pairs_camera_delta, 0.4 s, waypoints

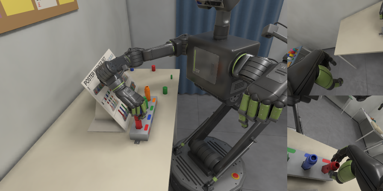R -28 82 793, 9 84 53, 88 18 -43, 22, tips 16 27 124, 24 65 125, 6 64 125, -10 40 66, -21 39 59. L 258 55 433, 9 84 54, 93 -27 27, 27, tips 15 -17 125, 15 -75 125, 6 -44 74, -10 -41 66, -21 -39 59. Base. Camera 599, -8 -84 -53

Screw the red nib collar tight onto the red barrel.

R: position x=+0 y=+0 z=+0 rotation rx=+1.4 ry=+15.2 rz=+10.0 grip=-15 thumb thumb_x=+1 thumb_y=+16 thumb_z=-4 index index_x=-1 index_y=-9 index_z=-2 middle middle_x=+0 middle_y=-6 middle_z=-2 ring ring_x=+0 ring_y=+0 ring_z=-4 little little_x=+1 little_y=+1 little_z=-4 | L: position x=+0 y=+0 z=+0 rotation rx=-0.1 ry=-0.2 rz=+0.3 grip=+1 thumb thumb_x=+0 thumb_y=+0 thumb_z=+0 index index_x=+0 index_y=-1 index_z=+0 middle middle_x=+0 middle_y=+0 middle_z=+0 ring ring_x=+0 ring_y=+0 ring_z=+0 little little_x=-1 little_y=-1 little_z=-1 | base forward=+0 left=+0 turn_left=+0.0
